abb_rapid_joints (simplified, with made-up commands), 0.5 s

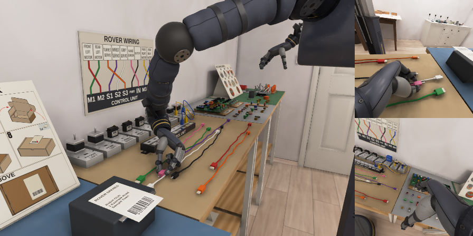R joints 87 82 -91 117 99 -46 13, 466 -276 289, -13 31 -94, 92 39 0, 96, tips 15 -12 123, 21 106 124, 4 106 125, -13 107 122, -28 104 102. L joints 45 60 -92 75 85 -100 -113, 242 504 14, -38 58 -72, 84 55 0, 2, tips 16 -35 125, 16 -59 126, 6 -44 74, -10 -40 66, -21 -39 59. Torso joints 812. Base. Camera -299 825 335, 80 -54 -25, -55 -83 2
T_ROB_R: MoveAbsJ [86.6,82.2,-91.1,116.6,99.4,-46.1,13.1], v10, fine, tool0;
T_ROB_R: g_MoveTo 96.0;
T_ROB_R: Set_thumb [15.0,-12.1,123.1];
T_ROB_R: Set_index [21.1,105.7,124.2];
T_ROB_R: Set_middle [4.0,106.3,125.3];
T_ROB_R: Set_ring [-12.5,106.7,121.6];
T_ROB_R: Set_little [-28.1,104.4,102.2];
T_ROB_L: MoveAbsJ [45.2,60.0,-91.6,75.1,85.3,-99.8,-113.2], v10, fine, tool0;
T_ROB_L: g_MoveTo 1.8;
T_ROB_L: Set_thumb [16.2,-34.5,125.1];
T_ROB_L: Set_index [16.0,-58.8,126.0];
T_ROB_L: Set_middle [6.2,-43.7,73.8];
T_ROB_L: Set_ring [-9.9,-40.0,65.8];
T_ROB_L: Set_little [-21.0,-39.1,59.3];
Set_torso [812.5];
Set_base [0.0,0.0,0.0];

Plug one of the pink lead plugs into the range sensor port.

T_ROB_R: MoveAbsJ [86.6,82.2,-91.1,116.6,99.3,-46.1,13.2], v10, fine, tool0;
T_ROB_L: MoveAbsJ [45.2,59.9,-91.6,74.9,85.3,-99.8,-113.3], v10, fine, tool0;
T_ROB_L: g_MoveTo 0.4;
T_ROB_L: Set_thumb [16.2,-52.0,119.4];
T_ROB_L: Set_index [18.2,-42.0,120.0];
T_ROB_L: Set_middle [6.3,-44.0,66.9];
T_ROB_L: Set_ring [-9.8,-39.9,58.7];
T_ROB_L: Set_little [-20.8,-39.2,53.7];
